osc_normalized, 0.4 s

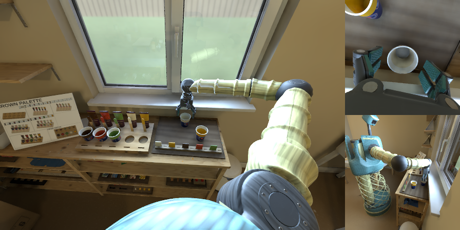R 628 -548 116, 0 0 -100, 76 65 0, 98. Base. Head -37 42. Camera 117 -51 746, 60 -44 -67, -60 -80 0

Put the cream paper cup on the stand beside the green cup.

[0.006, -0.004, -0.130, -0.009, 0.009, 0.000, -0.62, 0.000, 0.000, 0.000, 0.000, 0.000]
